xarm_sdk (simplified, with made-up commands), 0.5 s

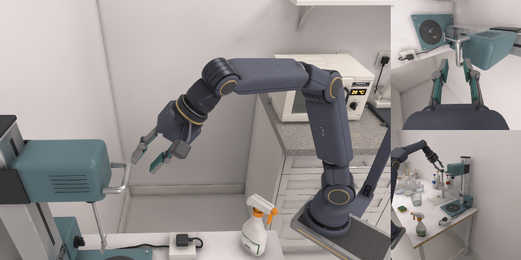R 372 443 1341, 43 43 -79, 55 56 61, 32. Camera -26 725 1740, 57 -60 -56, -73 -69 0
arm.set_servo_cartesian([372.2, 443.3, 1341.3, 142.1, 0.2, 135.2])
arm.set_gripper_position(285)

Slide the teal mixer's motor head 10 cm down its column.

arm.set_servo_cartesian([390.9, 451.8, 1322.5, 141.9, 0.1, 135.3])
